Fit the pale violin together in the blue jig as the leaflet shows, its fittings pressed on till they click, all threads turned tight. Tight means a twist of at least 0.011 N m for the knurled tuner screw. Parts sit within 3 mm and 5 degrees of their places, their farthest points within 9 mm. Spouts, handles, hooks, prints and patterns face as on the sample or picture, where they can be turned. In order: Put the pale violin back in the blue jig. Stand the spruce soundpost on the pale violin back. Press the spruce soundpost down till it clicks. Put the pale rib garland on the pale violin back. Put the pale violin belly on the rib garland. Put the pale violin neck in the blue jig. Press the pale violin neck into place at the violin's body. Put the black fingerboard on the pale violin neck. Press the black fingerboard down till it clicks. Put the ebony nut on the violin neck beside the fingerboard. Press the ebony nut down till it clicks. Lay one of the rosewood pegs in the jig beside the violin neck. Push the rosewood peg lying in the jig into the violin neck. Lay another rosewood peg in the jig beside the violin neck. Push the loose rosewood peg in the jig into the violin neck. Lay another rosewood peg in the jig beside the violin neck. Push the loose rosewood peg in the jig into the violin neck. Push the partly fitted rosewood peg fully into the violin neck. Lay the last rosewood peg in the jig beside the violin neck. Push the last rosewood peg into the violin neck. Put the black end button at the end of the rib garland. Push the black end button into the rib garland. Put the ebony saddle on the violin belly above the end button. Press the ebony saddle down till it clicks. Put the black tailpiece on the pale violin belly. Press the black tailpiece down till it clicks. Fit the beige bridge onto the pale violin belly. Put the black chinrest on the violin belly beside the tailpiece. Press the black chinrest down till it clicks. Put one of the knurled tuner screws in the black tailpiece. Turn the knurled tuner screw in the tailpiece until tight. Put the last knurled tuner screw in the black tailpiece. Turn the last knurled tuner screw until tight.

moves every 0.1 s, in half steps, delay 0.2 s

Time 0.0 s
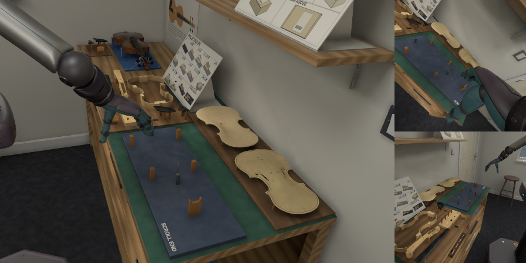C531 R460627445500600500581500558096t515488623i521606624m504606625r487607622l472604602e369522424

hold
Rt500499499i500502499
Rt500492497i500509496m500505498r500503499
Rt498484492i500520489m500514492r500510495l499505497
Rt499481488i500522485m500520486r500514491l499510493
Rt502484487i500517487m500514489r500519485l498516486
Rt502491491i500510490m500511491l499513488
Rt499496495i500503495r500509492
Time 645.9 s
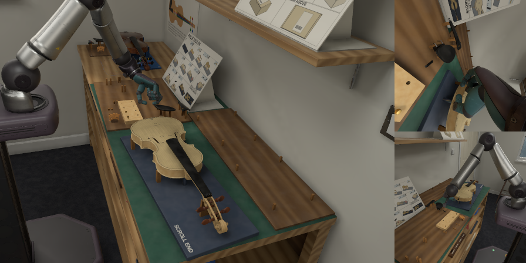C531 R461669571511576436598504521011t517528607i518565608m506543575r490540566l478539559e415558542

R500502510536536488500
R498502512534536486500
R498502512534536486500
R500502510533536488500
R500504510534536489500
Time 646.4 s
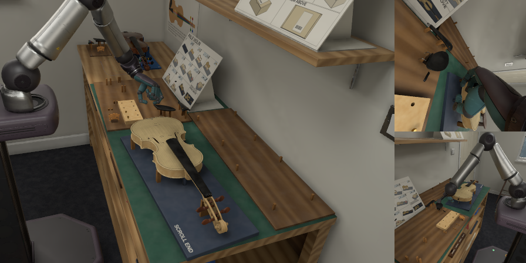C531 R461671574504589454600493495011t517528607i518565608m506543575r490540566l478539559e415558542

R500504510534536489500
R497504510536536488500
R497504510534536486500
R497504510534536486500
R498504509533536488500
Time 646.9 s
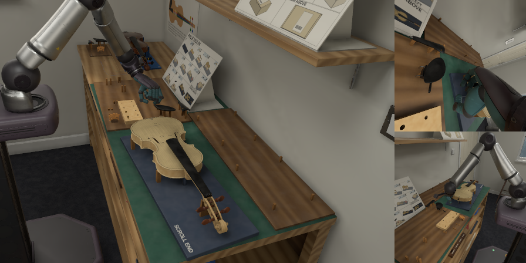C531 R461672578503597475594489469011t517528607i518565608m506543575r490540566l478539559e415557541

R498504509534536489500
R498504509534536489500
R497506510536536488500
R497512510534534486500
R500528513533534488500
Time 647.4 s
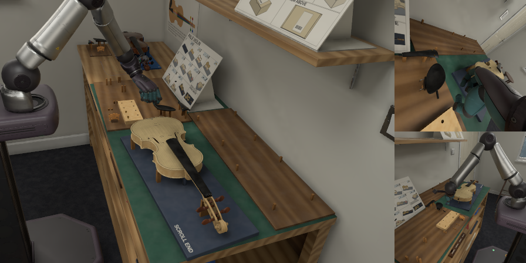C531 R461673581508600497583492444011t517528607i518565608m506543575r490540566l478539559e415557541

R502544514529530490500
R506558515521522493500
R508566512
R508560509
R508550506
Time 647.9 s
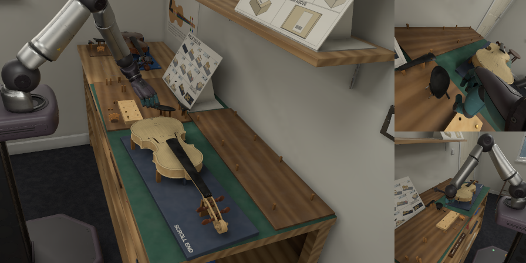C531 R462681585516598514569499428011t517528607i518565608m506543575r490540566l478539559e419562545

R506530502
hold
hold
hold
R498500499
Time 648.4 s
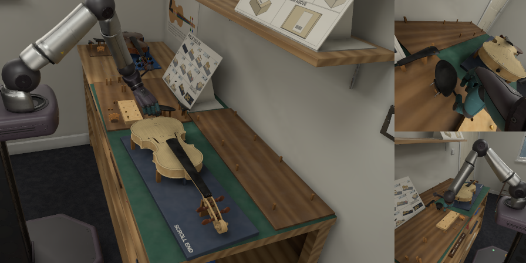C531 R463689586517597515568500427011t517528607i518565608m506543575r490540566l478539559e422567548

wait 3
R501506498t500501500i500499500
R503512500t501505498i501496498m500500499r500500499l501500499
R503520503t500502500i500499500r500501500l501500500
R503524503t501506498i501495498m500500498r500500499l500500499
R503524503t500499501i500501501m500500501r500500501l500500501
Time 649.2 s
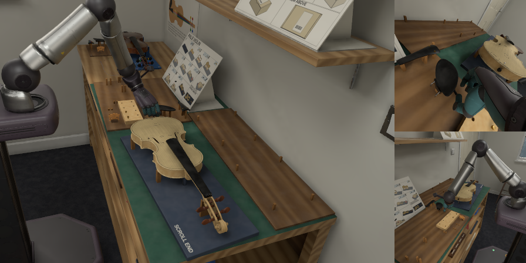C531 R463690586517597515568500427007t518531606i518563607m506543574r490540566l479539559e422569549

R502520501t500503499i500496499m500500499r500500499l500500499
R502514501503502500500t499497501i499502501m500500501r500500501l500500501
R500512500
hold
R501502498500500500500t500499500
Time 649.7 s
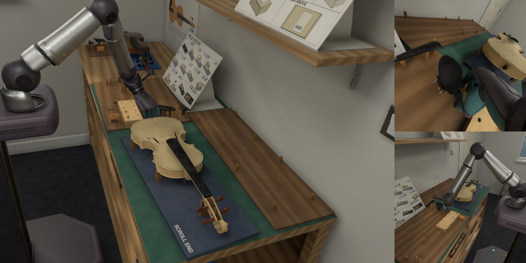C531 R464695587517597515568500427005t517532606i518562607m506543573r490540566l478539559e424572550

hold
hold
hold
R498500499
Rt500505500i500495500
hold
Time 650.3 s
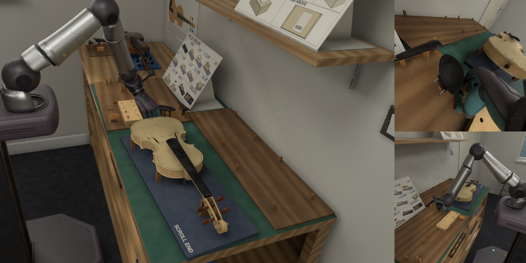C531 R464695587517597515568500426007t517531606i518563607m506543574r490540566l478539560e424572551

Ri500495500
Ri500495500
Rt500501500i500495500
Rt500502500i500495500
Rt500502500i500495500
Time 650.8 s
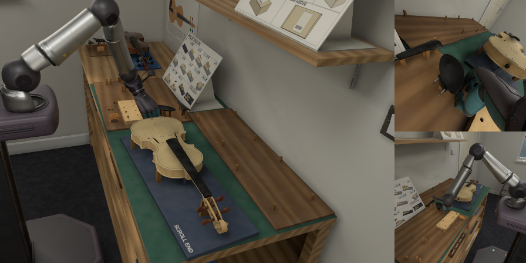C531 R464695588517597515568500426000t517536606i519555608m506543574r490540566l478539560e424572551

Rt500499500i500499500
Rt501501498i501498498m500501499r500500499l501500499
Rt501503497i501497497m500500497r500500497l501500497
Rt501504498i501496498m500500497
Rt500504499m500500497r500500497l501500497
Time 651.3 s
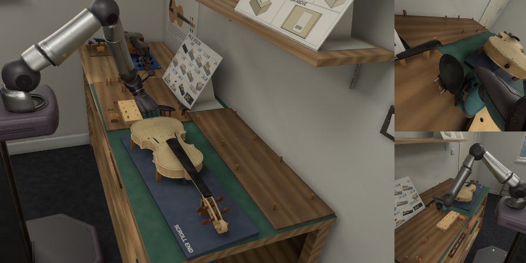C531 R464695588517597515568500426000t518536606i519553607m507544573r490540565l479539559e424572551

Rm500500497r500500497
Rm500500497r500500497l500500498
Rm500500497r500500497l500500498
hold
Rm500500497r500501498l500501498
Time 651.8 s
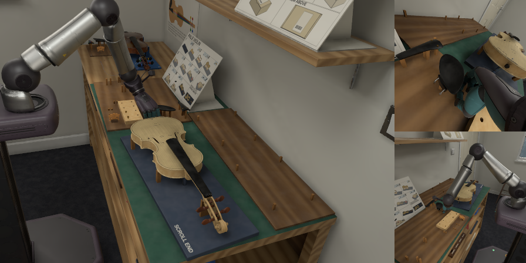C531 R464695588517597515568500426000t518536606i520553608m507543567r490540560l479539554e424572551

hold
hold
Rm500501499r500501499l500501499
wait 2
R500492497r499501499
R498486496
R495478493
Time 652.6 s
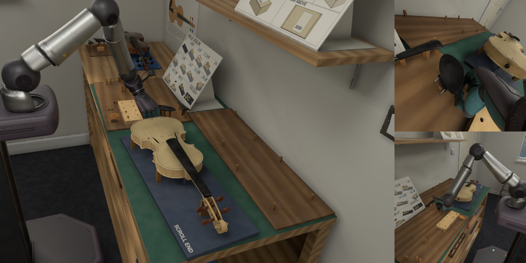C531 R464695588517597515568500426000t518536606i520553608m507544564r490541558l478541552e424572551

R490474490
R488474486
R485474483
R485476480
R485478483
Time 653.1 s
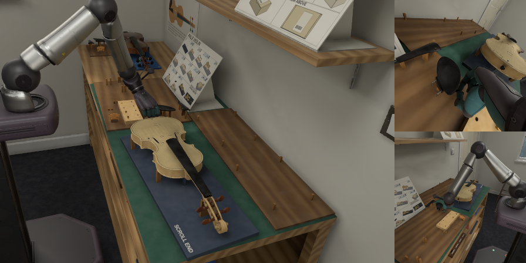C531 R463691586517597515568500426000t518536606i520553608m507544564r490542557l478541552e422568548

R490484487
R493490492
hold
hold
hold
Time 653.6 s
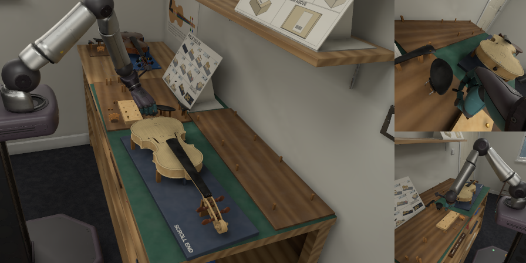C531 R461688584517597515568500426000t518536606i520553608m507544564r490542557l478541552e421565547

R498486496
R501472493
R500448487500502500500
R501426480500506500500
R502406466500510500500
R504396447500516500500
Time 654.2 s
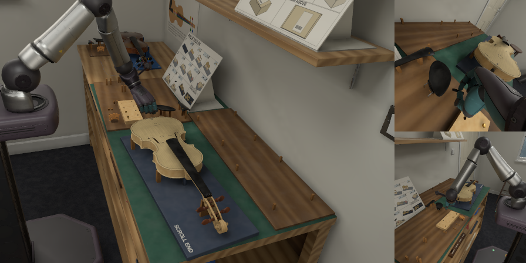C531 R461683583517597515567500426000t518536606i520553608m507544564r490542557l478541552e418561543

R506408420500522500500
R507430395500530500500
R508458378499534502500
R508480373499536502500
R506502384499534502500
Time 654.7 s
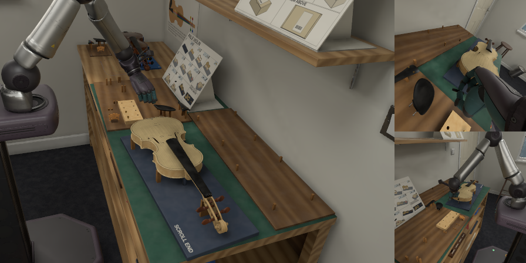C531 R462666569519597513557500418000t518536606i520553608m507544564r490542557l478541552e409549531

R507520403500528500500
R505530430500522500500
R502530453500514500500
R500520472
R498510486
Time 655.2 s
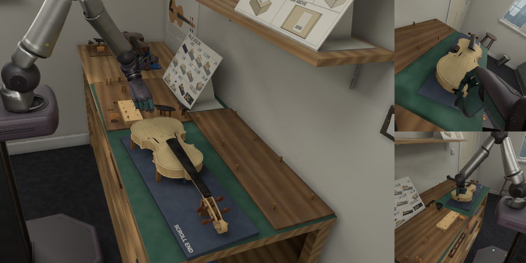C531 R464668550520597509539500408000t518536606i520553608m507544564r490542557l478541552e409549526

hold
hold
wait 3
R501502498
R504506498
R504510498
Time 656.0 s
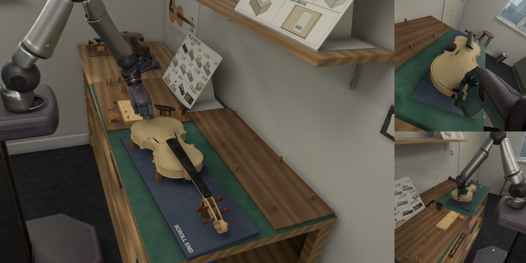C531 R464670547521598508537500407000t518536606i520553608m507544564r490542557l478541552e410549526

R503510497
R500508497
R498506499
R498504499
hold
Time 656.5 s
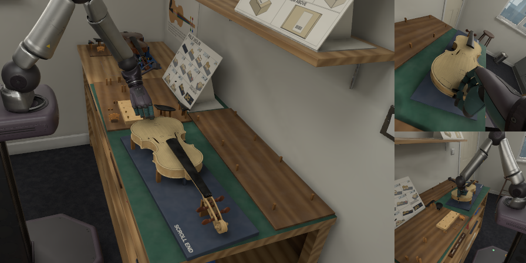C531 R465672547521598508537500407000t518536606i520553608m507544564r490542557l478541552e411550526

Rt501504498
hold
hold
hold
Rt501503498i500498498
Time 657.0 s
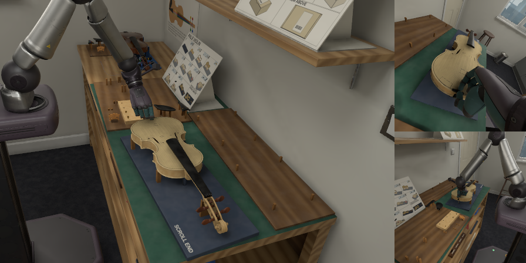C531 R464672547521598508537500407000t518536607i520552608m507544564r490542557l478541552e412550527

Rt500501500i500499500
Rt500499500i500501500
Rt500497500i500503500
Rt500495500i500506500
Rt500498500
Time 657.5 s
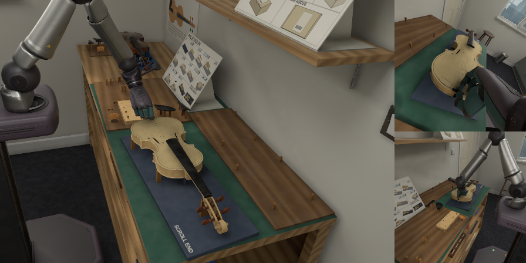C531 R464672547521598508537500407000t518535607i520552607m507544564r490542557l478541552e412550527

hold
Ri500502501
hold
Ri499501501
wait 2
R500498497
R500490497
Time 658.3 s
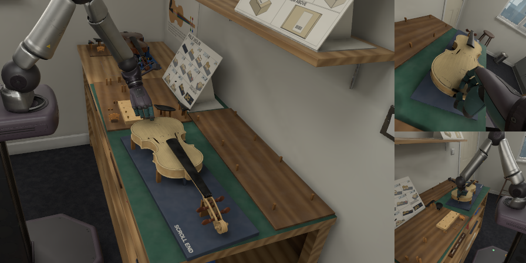C531 R465672547521598508537500407003t518533607i519558608m507544564r490542557l478541552e411550527

R498484499498500499500
R498474499494494498500i500503500m500500502r500499502l500500501
R497470500487484497500m500499505r500499504l500499504
R497468503480476497500i500501500m500499507
R497470503474470494500m500500506l500500503
R499472504472468493500m500500504r500500502l500500502
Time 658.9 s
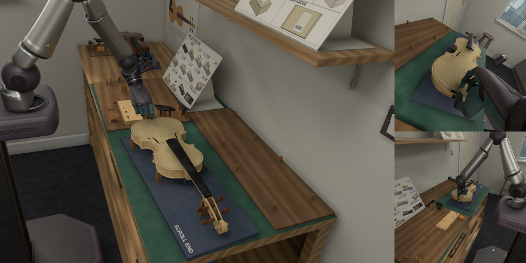C531 R465668547521598505541496409004t518533607i519561608m507544568r490541560l478540555e409548527

R497472503472466493500t500501500m500500503
R497472503472464493500r500500502l501500502
R497472503472464493500r500500502
R497476503474468494500r500500502
R497480503478474495500r500500502l500499501
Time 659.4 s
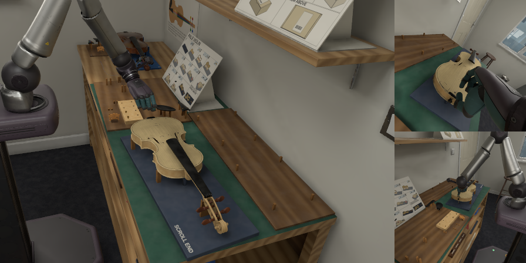C531 R464663548525596492560478423003t518533607i519560608m507543574r490541563l478540558e405547529

R497488500485484496500
Rr500499501
hold
Rl501500500
hold
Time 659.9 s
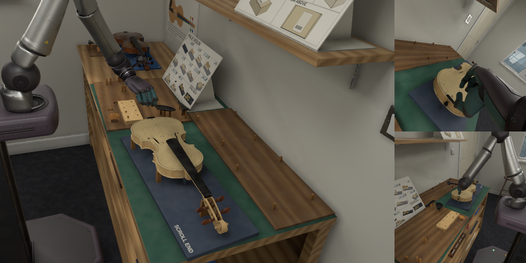C531 R464660548530594485569468436003t518534607i519560608m507543574r490540566l478539559e404546531

hold
Rt504501501i499504502m500500501
Rt524512502i498522509m499499515r500500505l500500501
Rt541529495i500548509m497528545r499509535l499500516
Rt541544482i504565494m497581543r494551554l493521540
Rt521551470i508553484m499601512r493596529l483563537
